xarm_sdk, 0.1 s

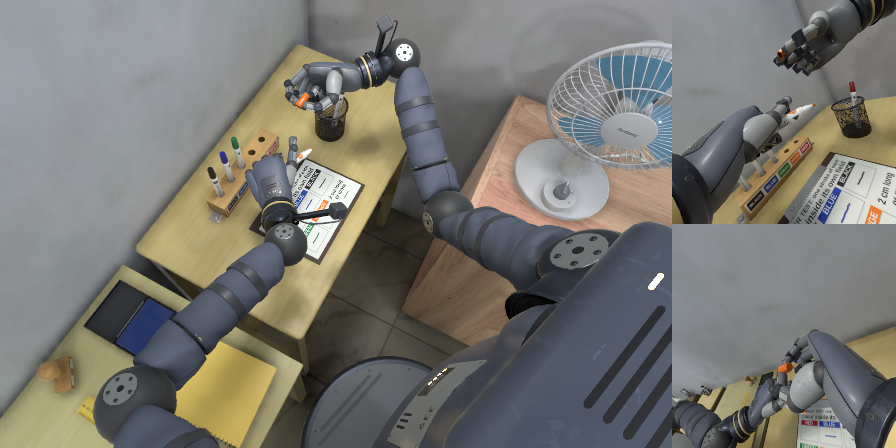R 596 -237 249, -19 97 -17, 98 18 -7, 2, tips 18 34 107, 18 57 109, 7 45 63, -10 43 56, -22 42 51. L 591 -177 119, 45 -45 -77, -76 27 -60, 0, tips 61 -95 82, 22 -44 67, 4 -47 63, -13 -44 55, -29 -45 53. Base. Camera 192 112 869, 28 -34 -90, -72 -70 4
right.set_servo_cartesian([596.5, -236.7, 249.0, -158.8, -79.4, 79.6])
right.set_gripper_position(18)
right.move_thumb(18.5, 33.9, 106.7)
right.move_index(18.3, 57.0, 108.8)
right.move_middle(6.8, 44.9, 62.7)
right.move_ring(-10.3, 42.9, 55.8)
right.move_little(-21.7, 41.5, 50.9)
left.set_servo_cartesian([590.8, -176.7, 119.1, -142.3, -12.5, -119.0])
left.set_gripper_position(0)
left.move_thumb(61.4, -95.2, 82.3)
left.move_index(22.1, -44.0, 67.3)
left.move_middle(4.5, -47.2, 62.9)
left.move_ring(-12.7, -44.4, 55.2)
left.move_little(-29.1, -45.1, 52.5)
base.move(0.0, 0.0, 0.0)

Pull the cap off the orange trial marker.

right.set_servo_cartesian([596.2, -236.4, 249.2, -158.7, -79.4, 79.6])
right.set_gripper_position(0)
right.move_thumb(20.0, 44.6, 102.8)
right.move_index(21.0, 45.2, 101.4)
right.move_middle(6.7, 44.9, 62.6)
right.move_ring(-10.7, 42.4, 56.2)
right.move_little(-21.3, 41.5, 51.0)
left.set_servo_cartesian([579.8, -173.7, 98.2, -144.8, -3.6, -121.6])
left.move_thumb(60.6, -94.1, 84.3)
left.move_index(22.5, -45.7, 63.4)
left.move_middle(4.9, -50.0, 60.5)
left.move_ring(-12.5, -45.4, 53.8)
left.move_little(-29.2, -45.5, 52.5)
